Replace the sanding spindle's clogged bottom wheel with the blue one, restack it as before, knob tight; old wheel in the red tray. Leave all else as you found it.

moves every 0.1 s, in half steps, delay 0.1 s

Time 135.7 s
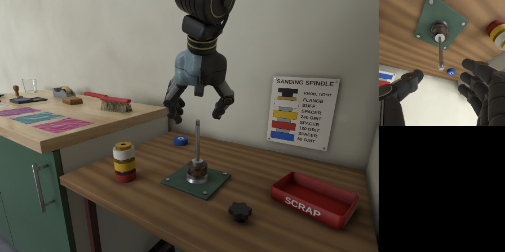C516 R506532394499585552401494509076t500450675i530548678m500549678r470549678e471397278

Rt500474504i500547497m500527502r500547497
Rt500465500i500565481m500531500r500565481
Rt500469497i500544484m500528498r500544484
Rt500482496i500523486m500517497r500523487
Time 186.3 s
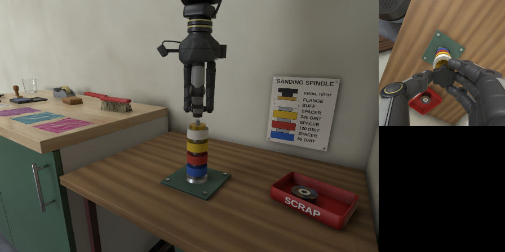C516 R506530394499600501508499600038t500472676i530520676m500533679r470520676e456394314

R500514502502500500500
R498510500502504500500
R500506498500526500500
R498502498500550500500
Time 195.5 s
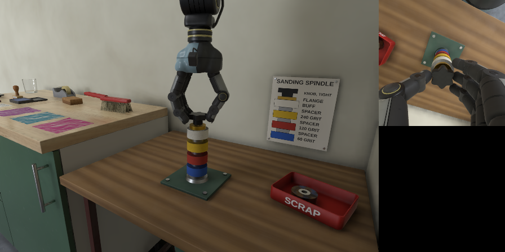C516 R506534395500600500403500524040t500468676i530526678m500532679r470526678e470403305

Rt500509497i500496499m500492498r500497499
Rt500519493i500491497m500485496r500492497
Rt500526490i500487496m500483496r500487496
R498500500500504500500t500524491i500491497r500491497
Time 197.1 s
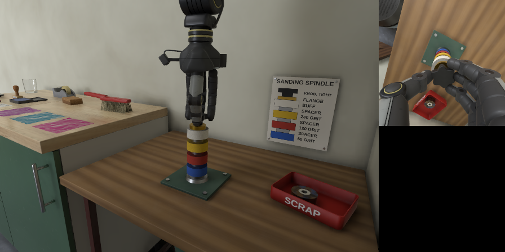C516 R506535394500600500531500595039t500471676i530519676m500533679r470519676e455395319

R498498502500542500500t500514496i500498500m500484497r500499500
Rt500515495m500483496r500498499
Rt500516495
Rt500515495m500483496
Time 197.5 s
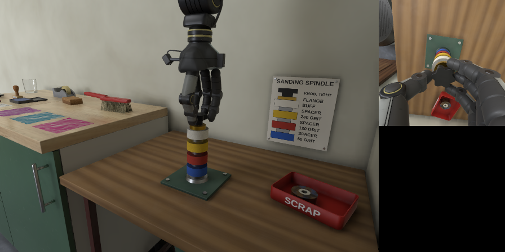C516 R506535394500600500546500589042t500470676i530518677m500535679r470518676e453394320

R500500504t500511496m500487497r500500501
Rt500504499i500500499m500496499r500501500
Rt500499500i500501500m500501500
R500500504
Ri500502500m500501500r500502500
Rt500500499m500501500
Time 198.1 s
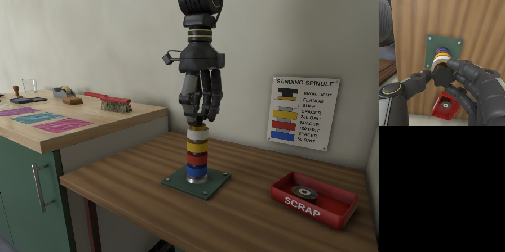C516 R506535395499600500548500588046t500467676i530518676m500536679r470519676e453394321

Rt500498500i500505501m500503500r500504501
Rt500494499i500512501m500505499r500510501
R500496502t500490500i500520502m500507499r500516502
R500480500t500486499i500519501m500508499r500517501
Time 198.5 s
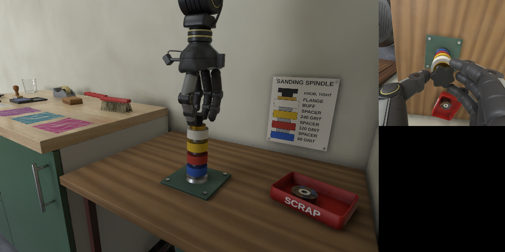C516 R506535395500600500548500588056t500462676i530529677m500541679r470528677e453394321

R500460498t500488500i500516501m500509500r500516501
R493438492t500489500i500513500m500510499r500514500
R483428483t500492500i500510500m500509499r500512500
R466430466t500496500m500505500
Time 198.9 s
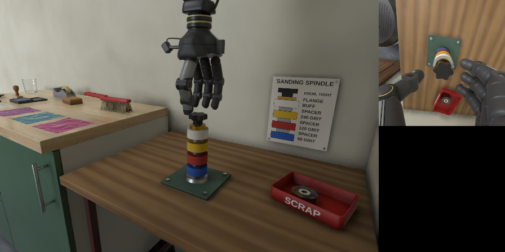C516 R504523393500600500548500588080t500449676i530547678m500552678r470546678e448388317

R448440449m500501500
R440450438m500499500
R440460438m500498500
R450472449m500497500
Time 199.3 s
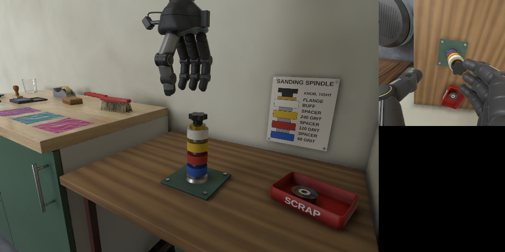C516 R492512382500600501548499588082t500448676i530550678m500553678r470550678e436376306

R468482466
R485492483
hold
hold
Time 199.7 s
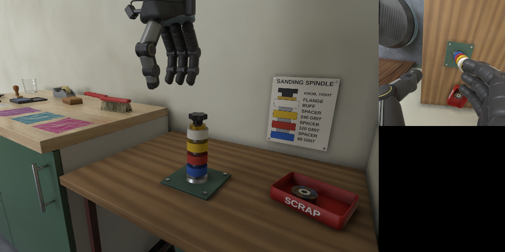C516 R488510377500600500548500588080t500448676i530550678m500551678r470550678e431372303

hold
hold
hold
hold
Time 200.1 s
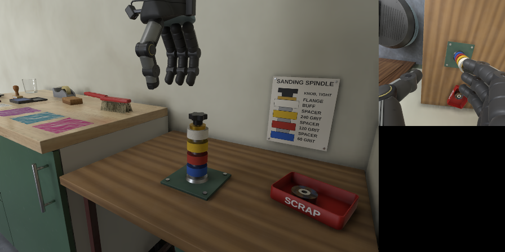C516 R488510377500600500548500588080t500448676i530550678m500551678r470550678e431373303

hold
hold
hold
hold
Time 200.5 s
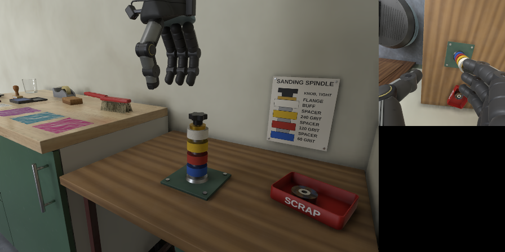C516 R488510377500600500548500588080t500448676i530550678m500551678r470550678e431373303

hold
hold
hold
hold
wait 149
done
